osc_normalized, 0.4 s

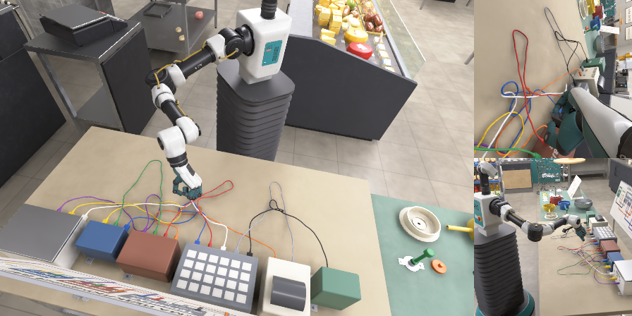R 461 -580 122, 22 -49 -84, 62 74 -26, 8, tips 18 31 106, 18 63 108, 7 44 74, -10 40 66, -21 39 60. Base. Camera 952 -692 910, -55 36 -75, 47 88 7

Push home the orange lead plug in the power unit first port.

[0.000, 0.002, 0.089, 0.000, 0.000, 0.000, 0.84, 0.000, 0.000, 0.000, 0.000, 0.000, 0.000, 0.000, 0.000, 0.000, 0.000, 0.000, 0.000, 0.000, 0.000, 0.000, 0.000, 0.000, 0.000]
